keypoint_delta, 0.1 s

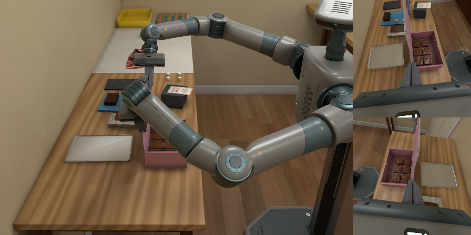R -122 693 1388, -3 80 -59, -100 1 6, 2. L -124 692 1104, -2 81 59, 100 -1 3, 2. Base. Camera 1708, 0 51 86, 100 1 0

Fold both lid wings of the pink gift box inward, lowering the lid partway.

R522500497475500500468500511 L522499504474502500467502489 B500500500
